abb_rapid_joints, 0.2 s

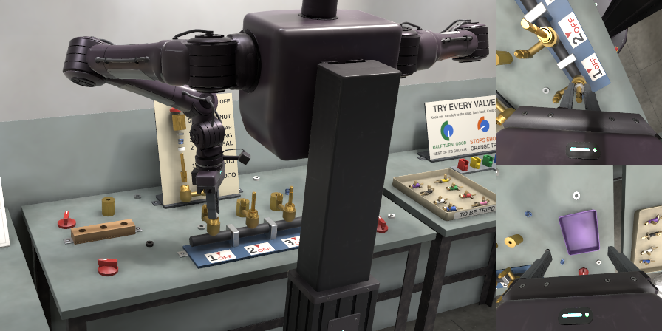R joints 86 78 -103 108 -74 -6 -55, 395 -386 174, 0 0 -100, -10 -100 0, 110. L joints 81 41 -118 127 -60 -21 44, 263 115 109, -7 -10 -99, -80 59 0, 19. Torso joints 847. Base. Camera -1121 741 896, 82 -42 -40, -43 -90 6
T_ROB_R: MoveAbsJ [85.9,78.2,-102.6,108.1,-74.4,-6.1,-55.2], vmax, fine, tool0;
T_ROB_R: g_MoveTo 110.0;
T_ROB_L: MoveAbsJ [80.8,41.2,-118.3,127.3,-60.1,-21.2,43.6], vmax, fine, tool0;
T_ROB_L: g_MoveTo 18.6;
Set_torso [846.5];
Set_base [0.0,0.0,0.0];

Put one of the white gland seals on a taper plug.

T_ROB_L: MoveAbsJ [81.0,40.7,-119.0,126.7,-59.6,-21.0,43.4], vmax, fine, tool0;
T_ROB_L: g_MoveTo 32.6;
Set_base [0.2,0.2,0.0];
